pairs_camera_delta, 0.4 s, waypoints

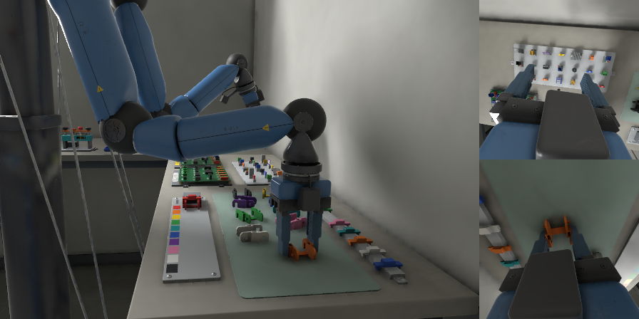R 104 154 650, -1 99 17, -97 3 -25, 46. L 73 -129 1308, 36 87 33, 7 33 -94, 94. Base. Camera 278, 2 -98 -17

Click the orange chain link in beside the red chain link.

R: position x=-20 y=-48 z=+15 rotation rx=-0.1 ry=+0.9 rz=+0.3 grip=-10 | L: position x=+0 y=+0 z=+0 | base forward=+0 left=+0 turn_left=+0.0
